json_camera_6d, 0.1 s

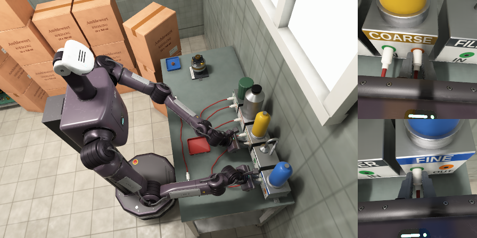R 381 297 1116, 76 26 59, 14 83 -55, 16. L 354 132 1224, 85 18 49, 13 83 -54, 16. Base. Camera 1198, -13 -53 -84
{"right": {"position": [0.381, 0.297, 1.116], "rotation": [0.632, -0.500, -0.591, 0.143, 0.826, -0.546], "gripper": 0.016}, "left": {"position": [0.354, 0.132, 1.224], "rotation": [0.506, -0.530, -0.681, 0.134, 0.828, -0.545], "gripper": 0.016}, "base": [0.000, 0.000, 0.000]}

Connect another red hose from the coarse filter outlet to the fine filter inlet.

{"right": {"position": [0.379, 0.296, 1.115], "rotation": [0.627, -0.502, -0.596, 0.143, 0.826, -0.545], "gripper": 0.038}, "left": {"position": [0.353, 0.131, 1.224], "rotation": [0.499, -0.535, -0.682, 0.142, 0.827, -0.544], "gripper": 0.038}, "base": [0.000, 0.000, 0.000]}
